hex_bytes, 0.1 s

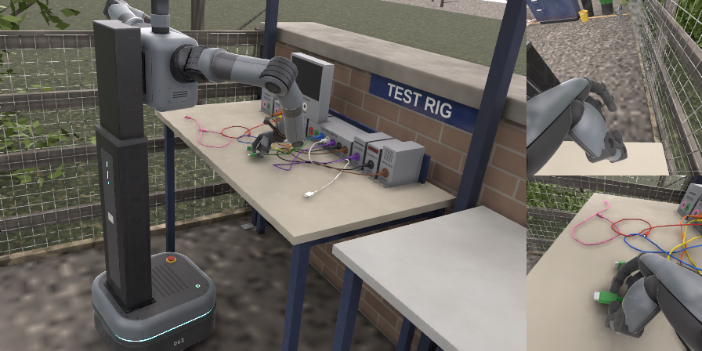R 19 715 1769, -45 88 -17, -24 6 97, 3, tips 16 31 108, 25 57 109, 6 44 71, -13 40 63. L -432 579 2243, -25 88 40, 64 -16 75, 18, tips 17 -22 108, 26 -70 109, 6 -44 75, -13 -40 67. Base. Camera 1568, 3 41 91, 100 -7 0

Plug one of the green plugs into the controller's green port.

81F7FD7C8800800800FFF80080080080080C8018008008008008007EC800800800800800800CF9800800800800800800800800800800800800800800800
